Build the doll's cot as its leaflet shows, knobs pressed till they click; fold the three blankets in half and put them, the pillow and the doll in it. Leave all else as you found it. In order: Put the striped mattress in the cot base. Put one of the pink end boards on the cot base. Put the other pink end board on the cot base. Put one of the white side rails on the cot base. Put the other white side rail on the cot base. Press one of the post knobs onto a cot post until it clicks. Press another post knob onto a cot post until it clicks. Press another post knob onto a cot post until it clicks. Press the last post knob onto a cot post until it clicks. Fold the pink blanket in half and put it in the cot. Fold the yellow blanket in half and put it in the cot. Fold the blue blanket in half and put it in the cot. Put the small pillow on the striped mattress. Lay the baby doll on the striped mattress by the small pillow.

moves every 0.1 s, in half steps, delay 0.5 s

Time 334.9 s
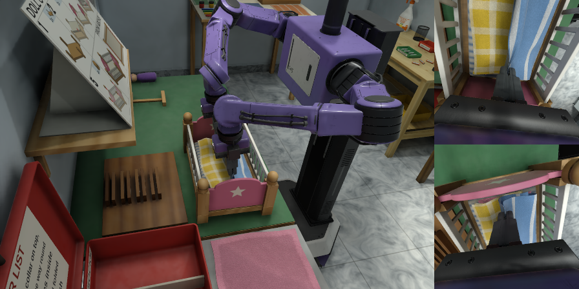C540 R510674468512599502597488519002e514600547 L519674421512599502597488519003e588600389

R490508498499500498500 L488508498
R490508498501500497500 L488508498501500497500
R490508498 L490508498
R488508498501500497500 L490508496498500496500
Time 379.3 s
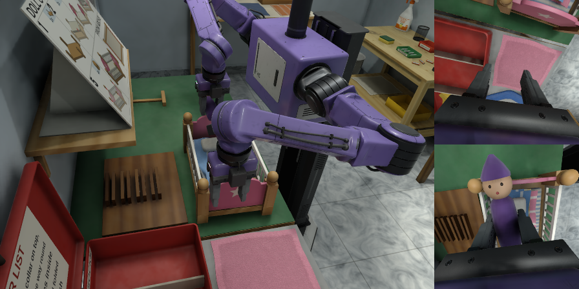C540 R504652463497599511597500526041e490577537 L514647371500600500596500528055e596608375

R511540469e505528465
R506542478e502526473
R504542483e500524478
R501542491
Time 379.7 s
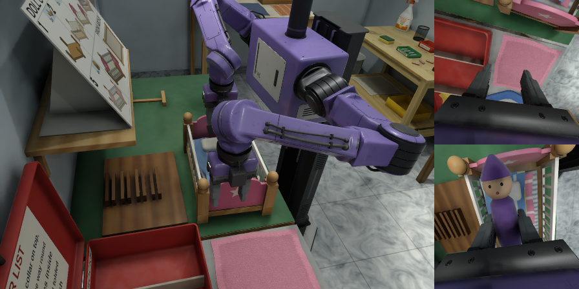C540 R509655453498599512598500520041e495579526 L514647371500600500596500528055e596608375

R500542496
R500542500
R500542500
R501538502
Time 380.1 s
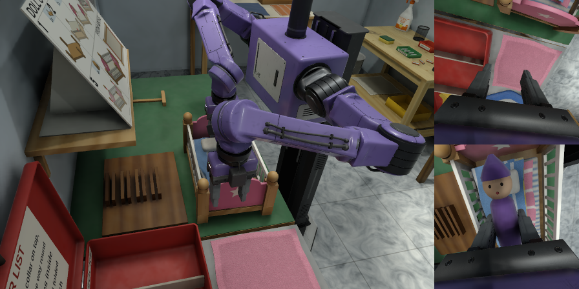C540 R510663449498599512598500519041e495583521 L513647371500600500596500528055e596608375

R500534500
R501526502
R500520500
hold
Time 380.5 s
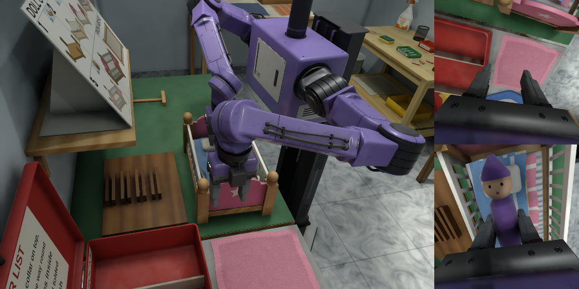C540 R510670448498599512598500519041e495587519 L513647371500600500596500528055e596608375

hold
hold
hold
R501502502
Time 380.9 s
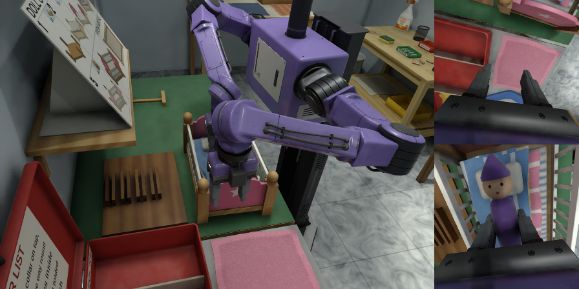C540 R510674448498599512598500519041e494589518 L514647371500600500596500528055e596608375

R501504502
R501506502
R501508502
R501508502e496508500
R500508500e494510500
R500508500
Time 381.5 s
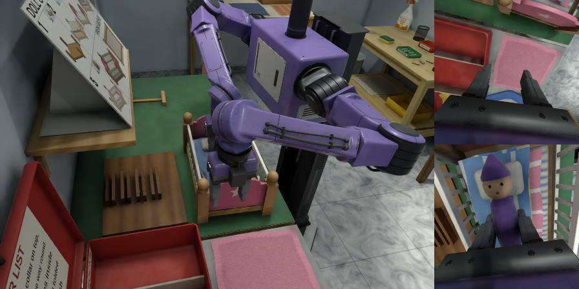C540 R510675448498599512598500519041e494589518 L514647371500600500596500528055e596608375

R500508500
R501508502
R501508502
R501508502
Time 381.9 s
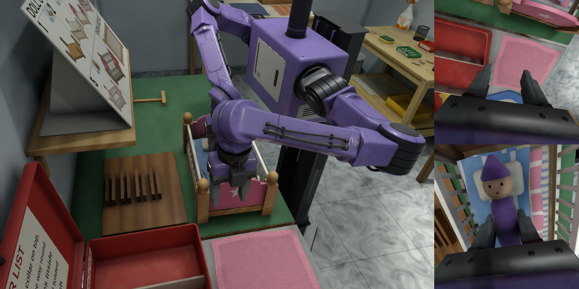C540 R511677449498599512598500519041e494590518 L514647371500600500596500528055e596608375

R501510502
R501510502
R501508502
R501508502
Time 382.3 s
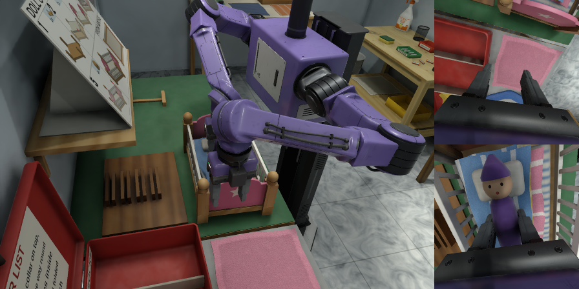C540 R511678449498599512598500519041e494591517 L514647371500600500596500528055e596608375

R501508502
R501508502
R501508502
R500508500
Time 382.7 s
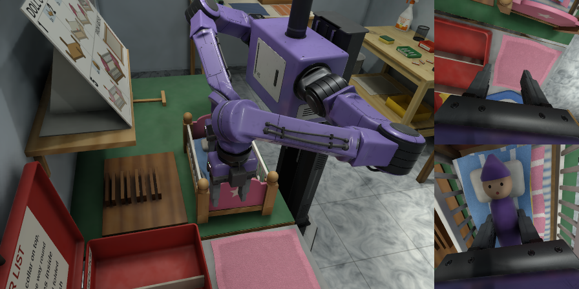C540 R511680449498599512598500519041e493591517 L513647371500600500596500528055e596608375

R500500500
hold
hold
hold
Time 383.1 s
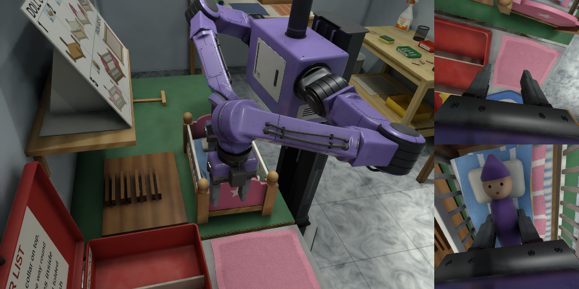C540 R511681449498599512598500519041e493592517 L514647371500600500596500528055e596608375

hold
hold
R500500500500500500517
hold
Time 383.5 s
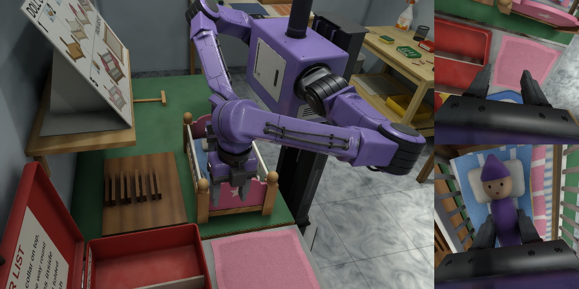C540 R511681449498599512598500519041e494592517 L514647371500600500596500528055e596608375

hold
hold
hold
hold
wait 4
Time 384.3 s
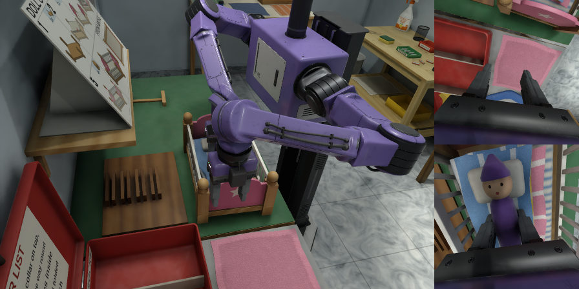C540 R511681449498599512598500519058e494592517 L514647371500600500596500528055e596608375

hold
hold
hold
R498494501
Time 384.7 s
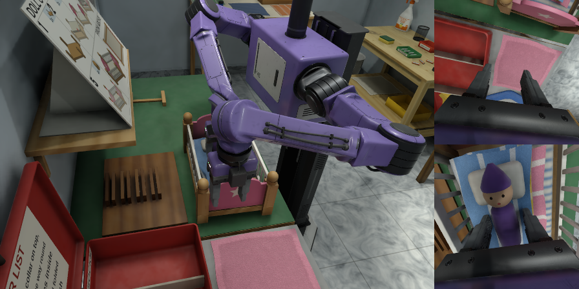C540 R511681449498599512598500519058e494592517 L514647371500600500596500528055e596608375

R500488500
R500480500
R500474500
R500470500
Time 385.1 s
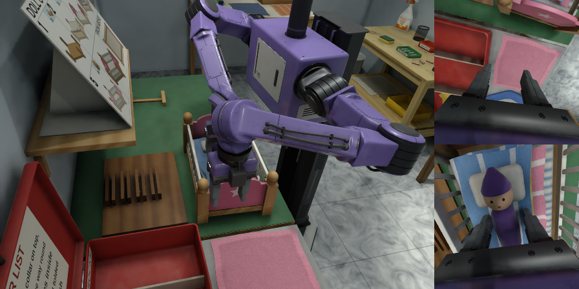C540 R511681449498599512598500519058e494592517 L514647371500600500596500528055e596608375

R500468500
R500468500
R500466500498500501505
R501460502
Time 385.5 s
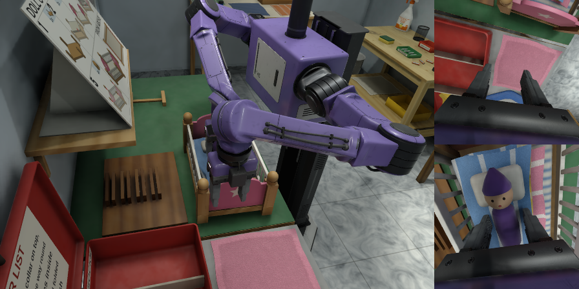C540 R511678449498599512598500519058e494590517 L514647371500600500596500528055e596608375

R500454504496500500506e496480521
R499446509493500499500e491476530
R498440512491500499507e490472537
R499438513491500499500
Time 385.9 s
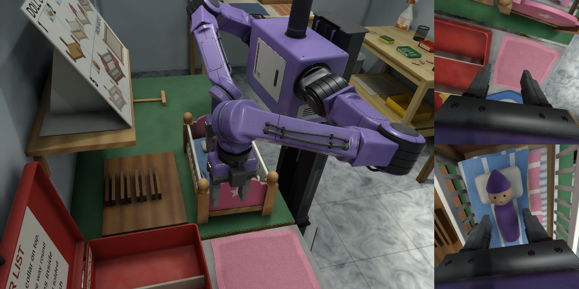C540 R511673449498599512598500519062e495587519 L514647371500600500596500528055e596608375

R499436513490500498506
R499436513490500498500
R499438513492498497503
R498448512493500499500
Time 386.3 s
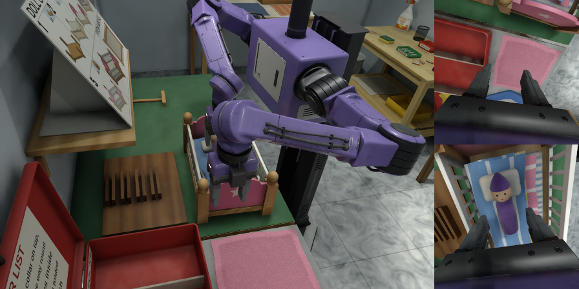C540 R511666449498600509598500519075e494583523 L514647371500600500596500528055e596608375

R499458509495500498500
R500474504
hold
hold
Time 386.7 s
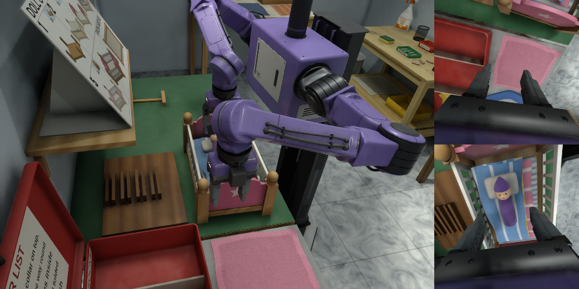C540 R511655452499600503598501520084e493578530 L514647371500600500596500528055e596608375

hold
hold
R497500512
R490500524e486502523
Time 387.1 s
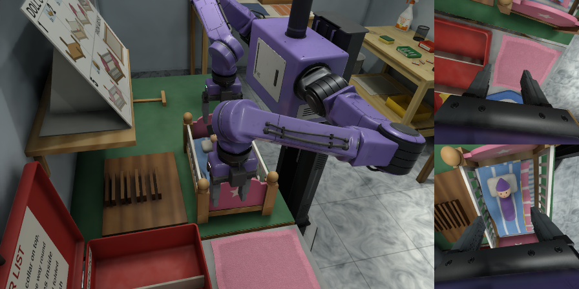C540 R511648453500600500598500520084e493575533 L514647372500600500596500528055e596608375

R482500540
R478500555
R471498571
R468496583e475494584
R465496591e474498593
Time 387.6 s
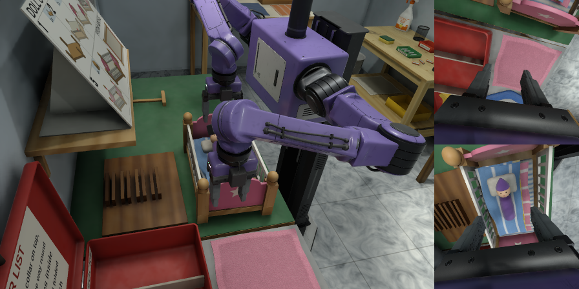C540 R510648454500600500598500520084e493575535 L514647371500600500596500528055e596608375

R463498596e479502598
R461498597e484504600
R461498597e489508602
R463498596e494512603
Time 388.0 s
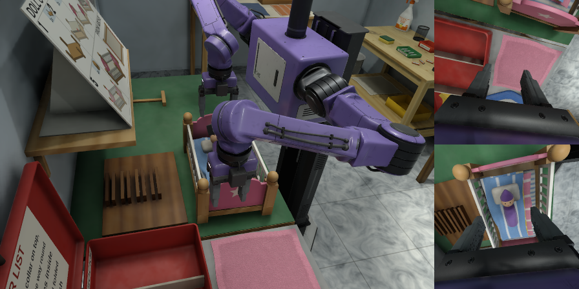C540 R506648465500600500598500520084e489574545 L514647371500600500596500528055e596608375

R463498596
R463500596
R464500595
R468502598e511530604
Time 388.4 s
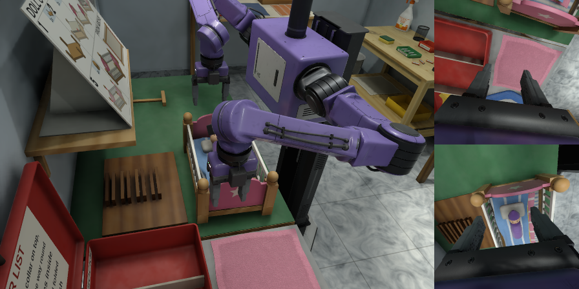C540 R500648479500600499598500520084e486575562 L513647371500600500596500528055e596608375

R470504599
R470506599
R473508600
R475508600
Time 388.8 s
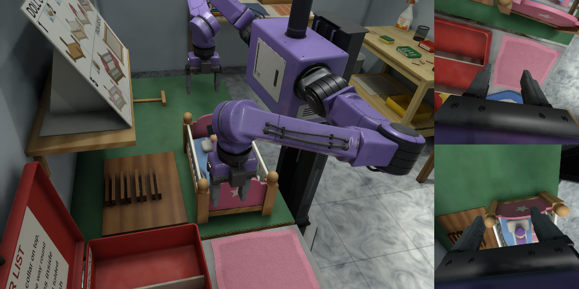C540 R494647495500600499598500520084e486578579 L513647371500600500596500528055e596608375

R475510600
R475508600e544568594
R475508600
R473508600
